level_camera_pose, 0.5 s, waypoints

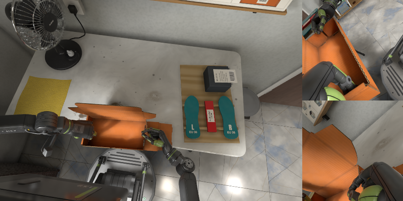R -28 753 104, -99 9 12, 13 6 99, 0, tips 17 56 120, 17 66 124, 6 45 63, -10 43 56, -22 42 51. L -289 785 111, -10 99 1, -99 -10 7, 5, tips 16 -30 125, 24 -49 125, 6 -50 123, -10 -43 54, -22 -42 50. Base. Camera 809, 1 94 35, 100 -1 0
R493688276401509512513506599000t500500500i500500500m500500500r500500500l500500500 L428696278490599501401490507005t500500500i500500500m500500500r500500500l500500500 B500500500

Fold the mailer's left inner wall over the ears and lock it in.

R493688276401510512513506599000t500504498i500496499m500500501l501499500 L426701277490599498401490506000t500485496i498504498m499501500r499500502l501500500
